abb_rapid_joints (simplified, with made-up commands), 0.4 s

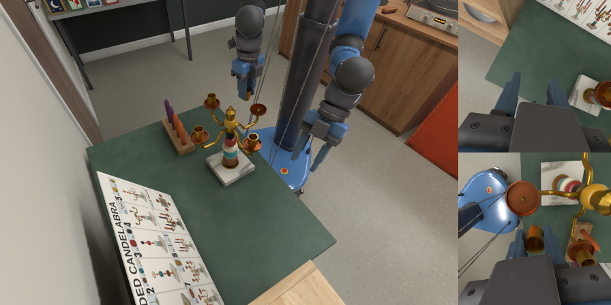R joints -40 22 90 1 -111 -48, 445 98 1027, 0 3 -100, 100 -2 0, 29. L joints 26 9 104 11 -85 -19, 549 401 1034, 50 4 -87, 9 -100 0, 43. Torso joints 826. Base. Camera 950 536 1519, -45 -46 -77, -72 69 0
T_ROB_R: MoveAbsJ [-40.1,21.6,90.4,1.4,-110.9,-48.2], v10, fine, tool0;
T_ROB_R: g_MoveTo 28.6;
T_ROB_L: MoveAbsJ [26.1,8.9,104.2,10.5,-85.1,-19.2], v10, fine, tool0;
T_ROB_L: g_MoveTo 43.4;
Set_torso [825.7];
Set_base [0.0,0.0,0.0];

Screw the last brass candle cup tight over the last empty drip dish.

T_ROB_R: MoveAbsJ [-43.6,25.4,84.9,0.6,-110.0,-60.7], v100, fine, tool0;
T_ROB_R: g_MoveTo 18.7;
T_ROB_L: MoveAbsJ [26.1,8.8,104.3,10.5,-85.1,-19.2], v10, fine, tool0;
